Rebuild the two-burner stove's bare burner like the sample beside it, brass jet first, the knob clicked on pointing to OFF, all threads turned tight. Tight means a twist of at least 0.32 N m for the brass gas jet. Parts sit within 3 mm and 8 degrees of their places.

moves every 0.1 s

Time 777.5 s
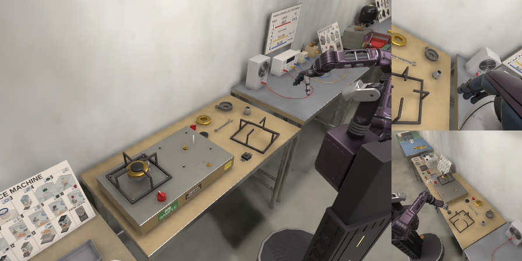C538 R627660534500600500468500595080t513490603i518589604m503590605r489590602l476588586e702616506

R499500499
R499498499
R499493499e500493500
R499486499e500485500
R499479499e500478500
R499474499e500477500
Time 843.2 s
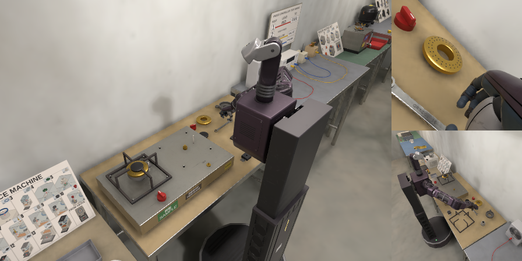C538 R549751598500600500427500568014t514521591i514558592m505537563r492534556l482533550e610659563

R499523500501499501500
R499524500500499500500
R499519500
R499514500
R500508499
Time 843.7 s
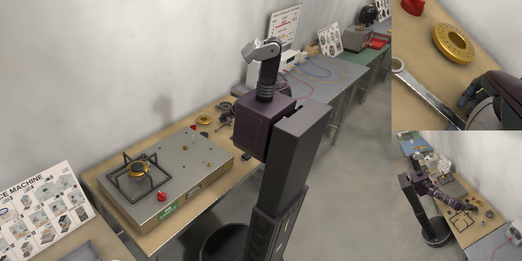C538 R549761599500600499426500567014t514521591i514558592m505537563r492534556l482533550e606667562

R500505499
hold
hold
Ri500500501
Rt501505500i500496501
hold
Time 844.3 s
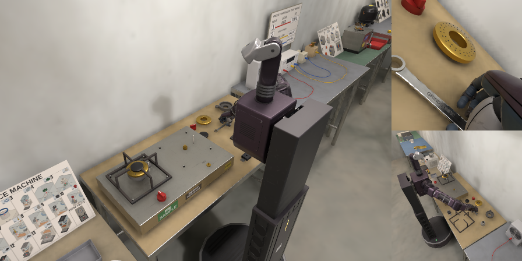C538 R549761599499600500426500567011t514523591i514557591m505537563r492534556l482533550e606668562

Ri501495501
Rt500497500i501495500
Ri501495500
Ri500495500
hold
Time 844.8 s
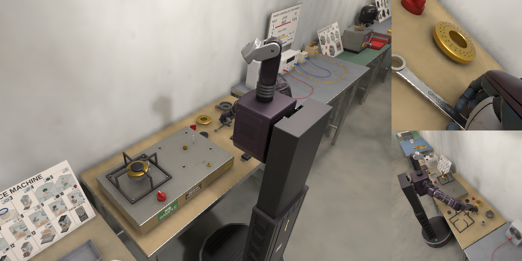C538 R549761599499600500426500567009t514522590i515551591m505537563r492534556l482533550e606668562

Ri500496501
Ri501496501
Ri501496500
Ri500495500
hold
Ri500500501
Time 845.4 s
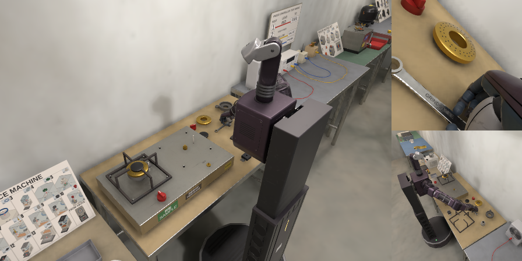C538 R548761599499600500426500567007t514521590i516546591m505536563r492534556l482533550e606668562

Rt500503499i500499499m500500499r500500499
Rt500505499i500497498m500500497r500500497l501500498
hold
Ri501496499m500500497l501500498
Rm500500497r500500498l500500498
Rr500500498l500500498
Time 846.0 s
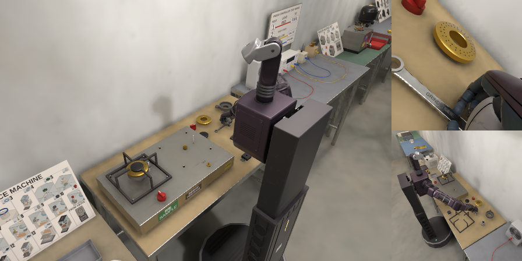C538 R549761599500600500426500567004t515525590i516546591m505537559r492534553l483533548e606668562

Rm500500497r500500498l500500498
R500501499
R500500499m500500497r500500498l500501498
R499497498
R498493497
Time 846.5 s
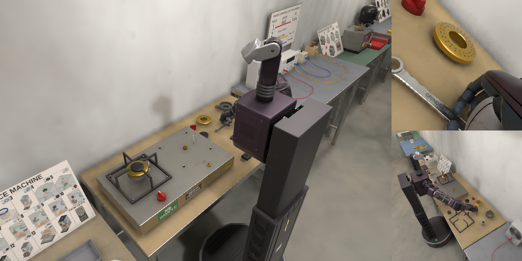C538 R549760599500600500426500567004t515525590i516546592m505537554r492534550l482534544e606668562

R495487492500499500500t500503499i500494498m500501499r499501499l500501499
R491480485501498500500
R485473476501496500500e508482502
R480467469500496500500
R476465464499495500500
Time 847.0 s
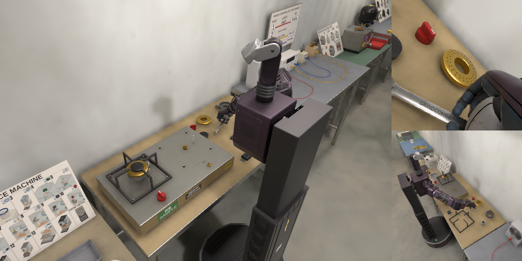C538 R542748589500600500423499564004t514525592i516545592m505538554r491535549l482535544e609661563

R475464462499495500500
R474465461500494500500
R472465461500494500500
R469466462500494500500e484486506
R466465464500494500500e478485507
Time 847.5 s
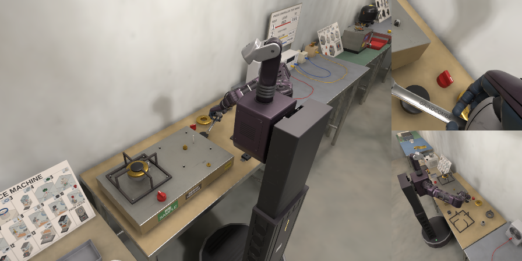C538 R528731570499600501417499556004t514525592i516545592m505538554r491535549l482535544e607655564

R465467465499495500500
R464468464499495499500
R464472462500494499500
R465476459500494500500
R466482456500494500500e458495501
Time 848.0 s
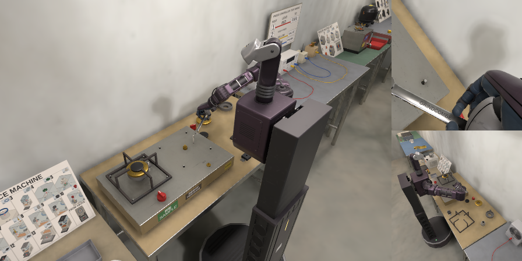C538 R510717552500600500412500547004t514525592i516545592m505538554r491535549l482535544e591650567

R467488453500494500500e453497498
R469494450500493500500e451499495
R472498448499493500500e451504491
R475500446499494500500e451505488
R477501445500494501500
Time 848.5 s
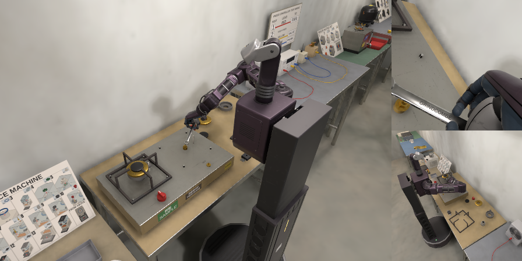C538 R495715527500600500407501537004t514525592i516545592m505538554r491535549l482535544e566650564

R478502445500493501500
R479504448500493500500e454509477
R481504455500494500500e457498476
R483504465500496500500e466494480
R488503476500497500500e477496485
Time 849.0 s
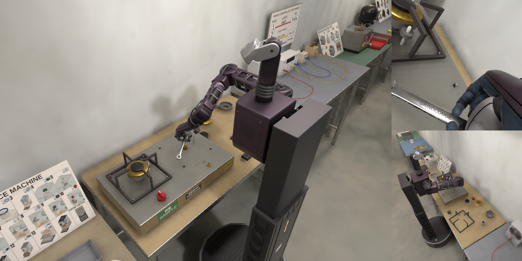C538 R485717505500600500404500528004t514525592i516545592m505538554r491535549l482535544e544652554

R493501487
R498500494
hold
hold
hold
R500501499499500500500
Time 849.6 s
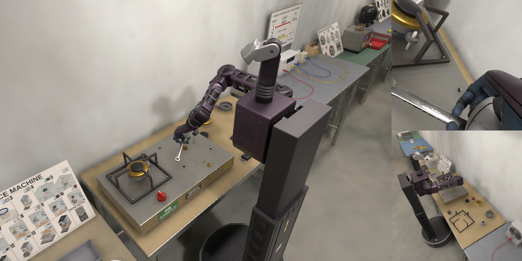C538 R484717503500600500404500527004t514525592i516545592m505538554r491535549l482535544e541652552

R499503498497501499500
R499506497494501499500
R499509496491502498500
R499512496489503497500
R498514495487503497500
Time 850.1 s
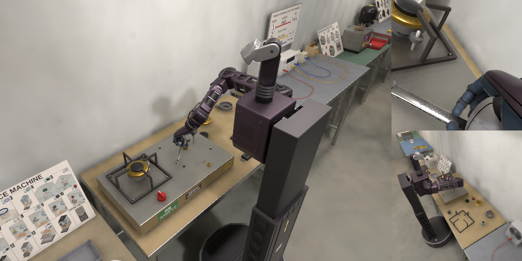C538 R484722501503599486405508530004t514525592i516545592m505538554r491535549l482535544e543656553

R498516495487503497500t501504497r500501499
R499517495487503497500
R499518495490502498500
R499518496492502498500
R499517497495501499500e502511498
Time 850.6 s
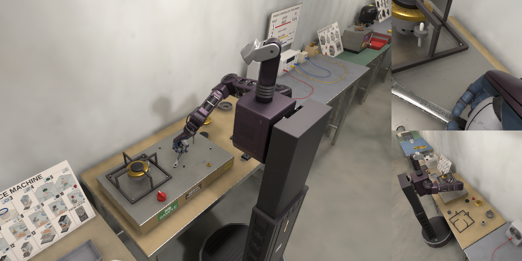C538 R483731499507594468407517532004t514525591i516545592m505538554r491535548l482535544e546664553

R500516498497501499500e501508498
R500512498499500500500
R500510499
R500505499
hold
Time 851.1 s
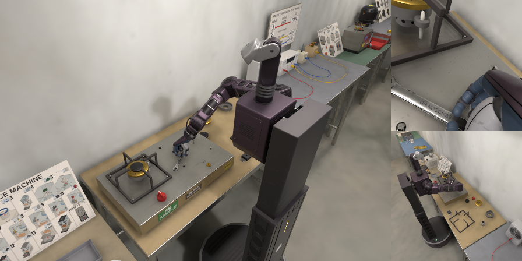C538 R483736498507594466407518531004t514525591i516545592m505538554r491535548l482535544e546668552

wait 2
R500500499
R500500500500500499500
R500500501499500498500
R500500502499500498500
R500500504
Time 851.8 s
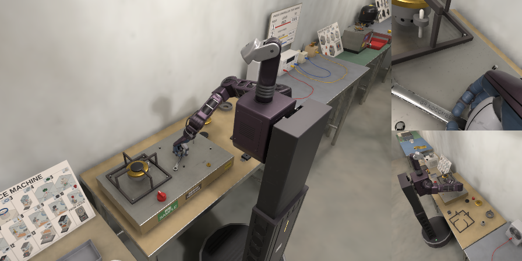C538 R483736499508593465407520531004t514525591i516545592m505538554r491535548l482535544e546667552

R500500506
R500500507
R500500506
R500499505500499500500
R500499505
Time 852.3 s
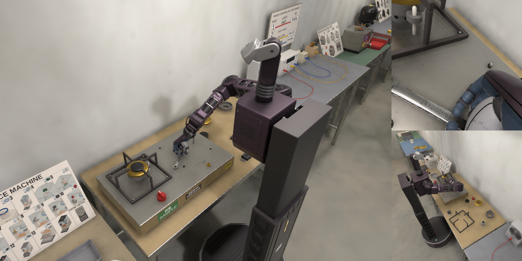C538 R483736502509593465407520531004t515525591i516545592m505538554r491535548l482535544e548666554

hold
hold
hold
R500500499501500499500
R500501499501500498500
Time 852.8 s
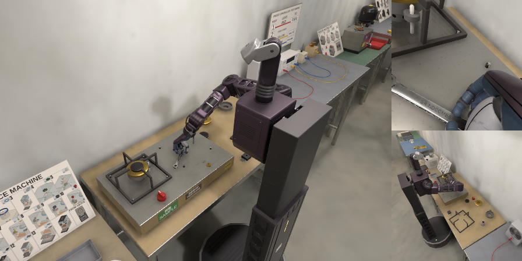C538 R483736503510593466407521531004t515525591i516545592m505538554r491535548l482535544e548666554

R500501499502499497500
R500501499503498496500
R500501499503498496500
R499502499503498496500t500503498i501497498
Rt500501499i500499499
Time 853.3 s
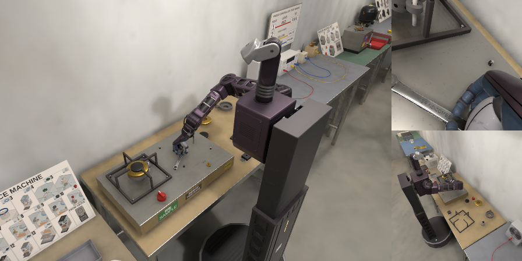C538 R483737504517594470408526529004t515525592i516545592m505538554r491535548l482535544e545664552

Rt500499500i500501500
R500500497503499502500t500496500i500503500
R500500494506499503500t499494501i499505500
R500501490509498506500t499494499i498512499m500499504r500499503l500500502
R499502488512498508500t500500499i499509500m500499506l500500503e491505492
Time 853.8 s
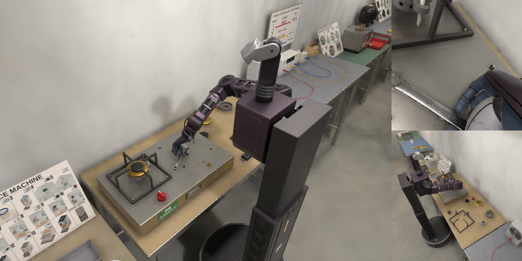C538 R483738502512597479406518529014t514518591i515554591m505537556r491535550l482535545e543665551

R499503487514498509500t500503499m500499506
R498502487514499508500m500500505r500500502l500498504
R496501489512502507500
R493501492509506505500r500500502
R490501497505512503500
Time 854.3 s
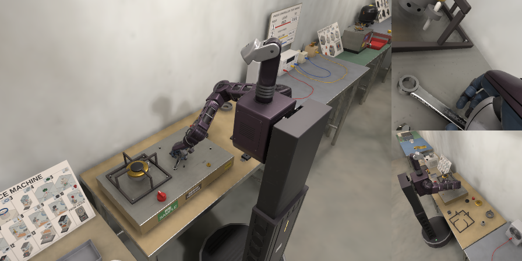C538 R480739498500600499406501535012t514522591i514557592m505537562r491534553l482533549e537669544

R488501501502516501500r500500502l501500501
R487500505501519500500e490505487
R487500507501520500500r500500502e487498486
R487500508501520500500e485493486
R487500509500518500500t501502499e487493488
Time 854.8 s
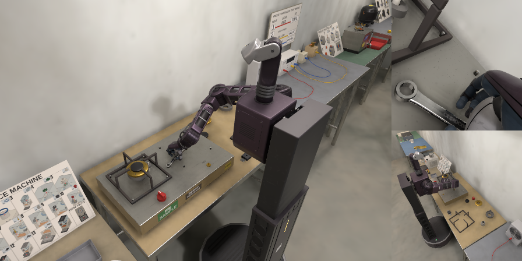C538 R474739501500600500423500563014t514520592i514557592m505537562r491534555l482533550e531670538

R489500509500516500500t501503498e488492489
R490500508500514500500t501504498e489490490
R491500508501512500500e489490490
R492500507500510500500t501505498e491490492
R493499507500509500500e493491494
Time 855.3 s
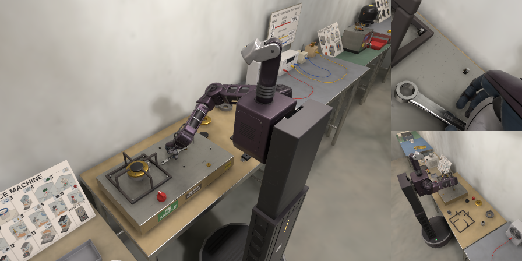C538 R471739504500600500438500578014t514520591i514557592m505537562r491534555l482533550e526666533

R495499506500507500500e495494495
R496500506501505500500t502506498e497496497
R495500505
Rt502508497
hold
Rt503509496
Rt503510496
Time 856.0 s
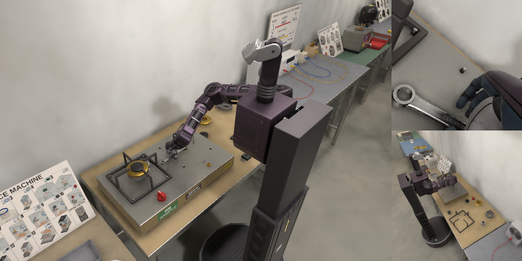C538 R471739504499600500442499581015t513519591i514557592m505537562r491534555l482533550e524665531

hold
R497500504500499499500t503510496
R498500503500497499500
R500500501500494500500e506504507
R503499499500490500500t503509497
R507499500499488500500e507495512
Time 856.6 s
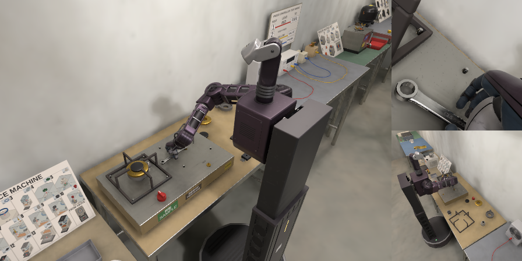C538 R472739503500600501436499576012t515522590i514557592m505537562r491534555l482533550e526666533

R510499503499489500500
R511498506500492500500t500505499
R512498508500494499500t499503500
R510498508t499501501
R507498506500498500500t499500501
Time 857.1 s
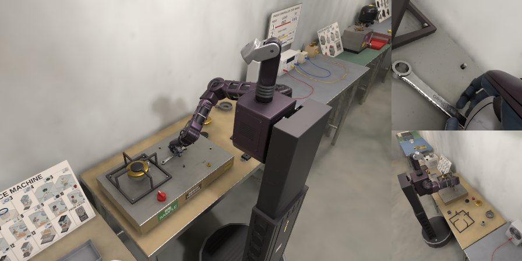C538 R477738506500600500426500567007t516527589i514557592m505537562r491534555l482533550e529663539

R504499503500499500500t498498501
hold
Rt498497500
Rt499497500
Rt500504500i500495500
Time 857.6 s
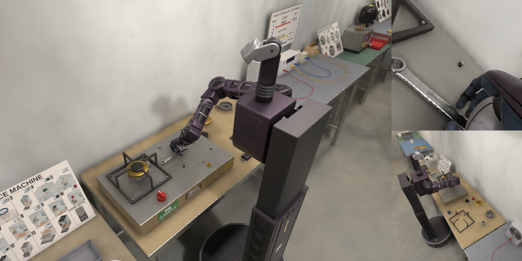C538 R478738507500600500426500567010t514524590i514557592m505537562r491534555l482533550e530662540

Rt500504501
Ri501495500
Rt500497500i501495500
Ri500495500
Rt501498499i500499499
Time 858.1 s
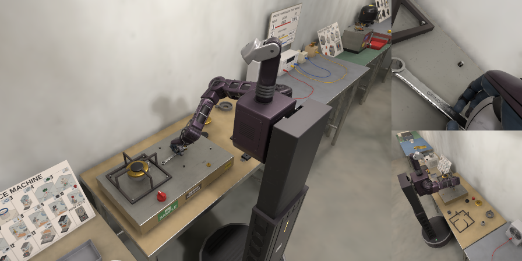C538 R478738507500600500426500567006t514524591i515550592m505537562r491534555l482533550e530662540

Rt500502499i500498498m500500499r500500499l500500499
Rt501505498i501497497m500500497r500500498l500500498
Ri501496498
Rm500500497r500500498l501500498
Rt500504499m500500497r500500498l501500498
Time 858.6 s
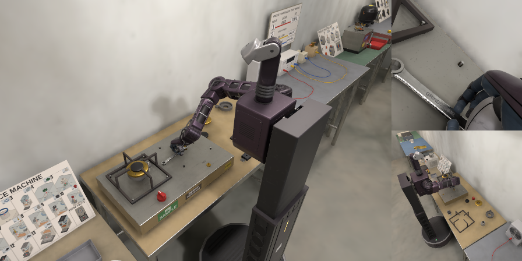C538 R478738507500600500426500567004t515526590i516548590m506537558r492534553l482533548e530662540

Ri500497499r500500498
Rm500500497r500500498l500500498
Ri500496499r500500498l500500498
R500500499
R499500497
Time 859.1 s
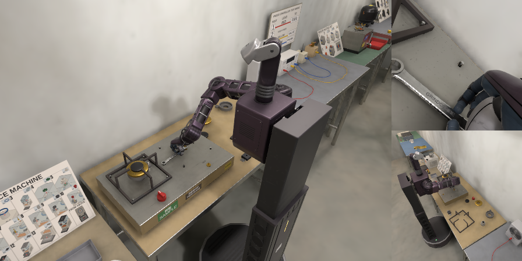C538 R478738507500600500426500567003t514526590i515548591m506537555r492534550l482533545e530662540

R498500495m500501499r500501498l500501499
R497500494
R497499492
R496499491
R496497491e499508496
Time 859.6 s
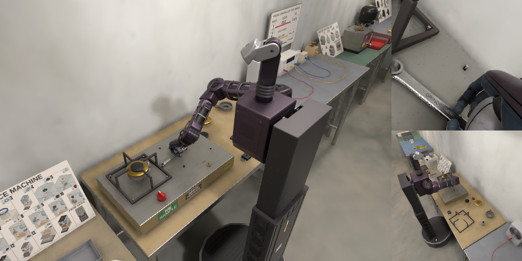C538 R476738504500600500426500567004t514526590i515548591m506538554r492535548l482534544e529663538

R497495493t501505498i501496498r500501500l500501500e501509498
R498493495e500503499
R499491496
R499490497
R499492497
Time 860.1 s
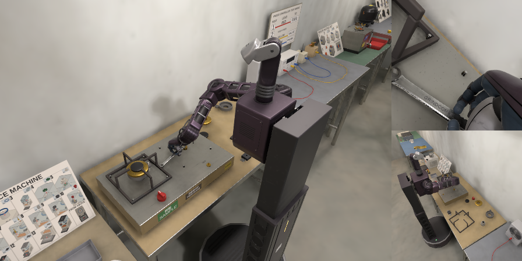C538 R475734502500600500426500567004t514526590i516548591m506538554r492536548l482535544e529664538

R500495498
R500497498
hold
hold
hold
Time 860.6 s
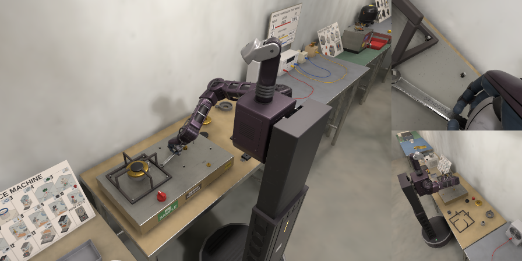C538 R475733502500600500426500567004t514526590i516548591m506538554r492536548l482535544e529663538

R502495502e500490503
R505490506e501483506
R511482514e504469512
R516476521e509460517
R522472529e518460524
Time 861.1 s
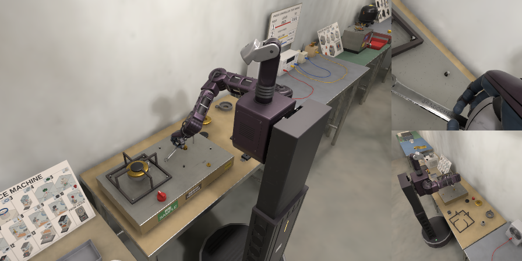C538 R480725508500600500425500567003t514526590i516547591m506538554r492536548l482535544e530652542

R527473535e529467528
R530476541e537467531
R531480544e542471530
R530483546e547477528
R530488546e550483525
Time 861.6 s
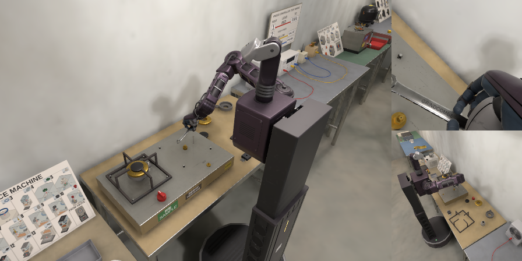C538 R495715530500600500425500567003t514526590i516547591m506538554r492536548l482535544e549637557

R529490547e553486522
R529492548e558495521
R529498546e562512519
R531504544e564521515
R533512542e560523509
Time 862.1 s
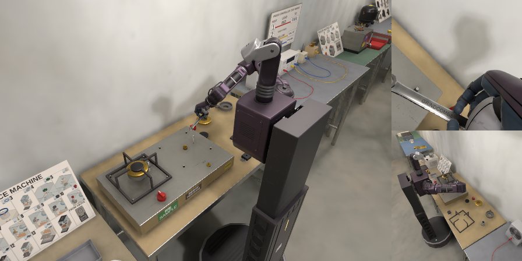C538 R511714554500600500425500567003t514526590i516547591m506538554r492536548l482535544e579638566

R535518539e555525503
R535523536e551525500
R535527535e547524495
R534529535
R532531534
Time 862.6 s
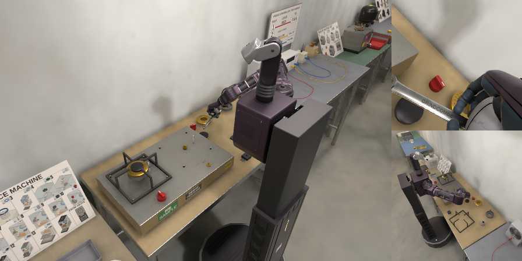C538 R528727572500600500425500567003t515526590i516547591m506538554r492536548l482535544e603649566

R531533535
R529534535
R528535536
R526535535
R524535532
